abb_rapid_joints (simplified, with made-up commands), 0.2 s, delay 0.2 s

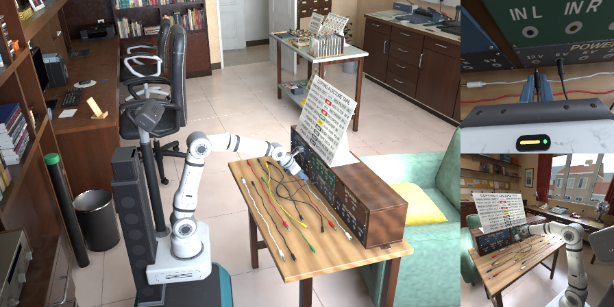R joints -12 11 101 -3 27 5, 663 128 800, 64 12 -76, 17 -99 -1, 10. Torso joints 124. Camera 257 -1567 1862, 3 88 -47, 100 -7 -7
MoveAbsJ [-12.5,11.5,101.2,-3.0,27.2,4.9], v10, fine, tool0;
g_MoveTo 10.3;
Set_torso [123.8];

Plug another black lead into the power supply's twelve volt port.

MoveAbsJ [-12.6,11.8,100.6,-3.6,27.7,5.6], v20, fine, tool0;
g_MoveTo 0.1;
